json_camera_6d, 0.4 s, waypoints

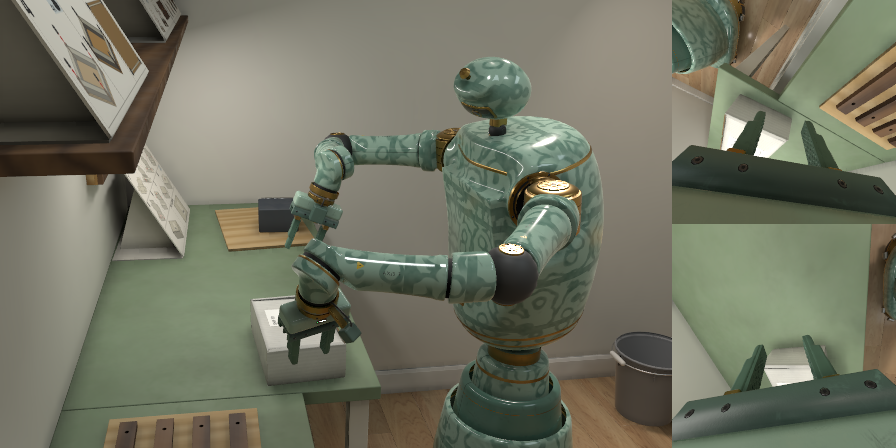R -81 54 1683, -38 90 22, 91 32 25, 50. L -47 221 1259, -11 74 66, -88 23 -41, 50. Base. Camera 766, 2 -94 -33
{"right": {"position": [-0.081, 0.054, 1.683], "rotation": [-0.159, -0.295, 0.942, 0.913, 0.321, 0.254], "gripper": 0.050}, "left": {"position": [-0.047, 0.221, 1.259], "rotation": [0.454, 0.633, -0.627, -0.884, 0.230, -0.408], "gripper": 0.050}, "base": [0.000, 0.000, 0.000]}

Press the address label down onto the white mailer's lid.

{"right": {"position": [-0.082, 0.054, 1.683], "rotation": [-0.159, -0.295, 0.942, 0.913, 0.320, 0.254], "gripper": 0.050}, "left": {"position": [-0.047, 0.222, 1.257], "rotation": [0.454, 0.634, -0.626, -0.884, 0.231, -0.406], "gripper": 0.050}, "base": [0.000, 0.000, 0.000]}
